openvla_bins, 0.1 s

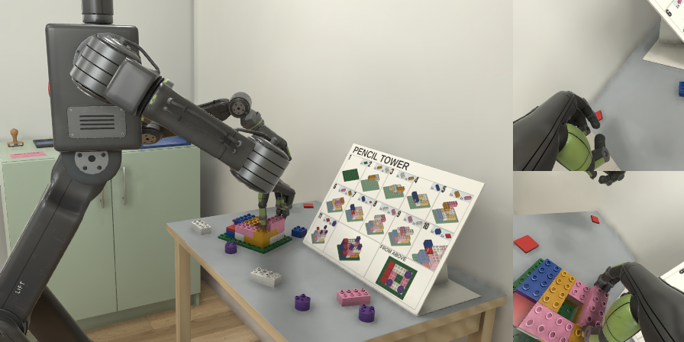R 43 129 1405, -2 97 26, 62 -19 76, 57, tips 15 11 124, 23 83 125, 6 83 125, -10 42 56, -22 41 51. L 53 -6 1604, -2 97 26, -99 2 -14, 2, tips 18 -35 107, 18 -60 108, 6 -43 74, -10 -40 66, -22 -39 60. Base. Camera 549, 3 -97 -26

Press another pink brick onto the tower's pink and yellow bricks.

129 122 129 129 127 127 114 127 114 133 129 136 130 128 135 130 128 128 128 128 128 128 128 128 128 128 128 128 4 128 128 128 128 128 128 128 128 128 128 128 128 128 128 128 128 128 128
